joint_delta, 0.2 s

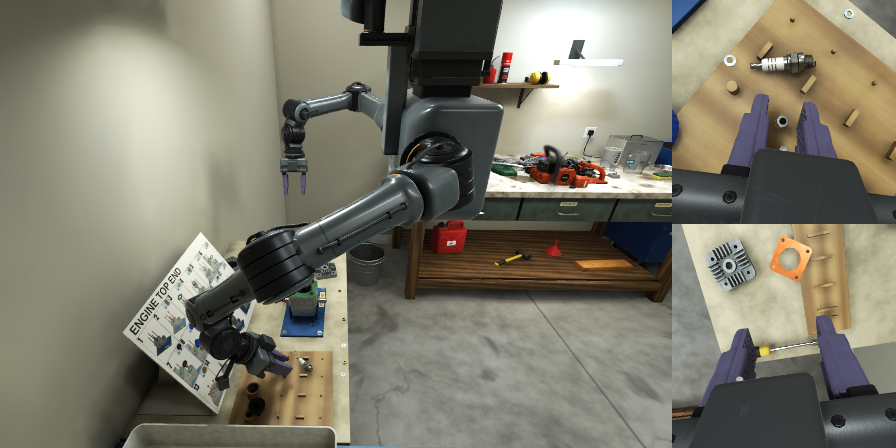R joints 115 72 -116 119 -74 16 47, 399 -326 303, -1 26 -97, 100 0 -1, 52. L joints 77 34 -124 73 -62 38 -22, 370 242 54, -56 -32 -76, -50 87 0, 27. Torso joints 722. Base. Camera 228 833 772, 1 -89 -46, -100 -2 0

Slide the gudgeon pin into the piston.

L500500500500500500500479
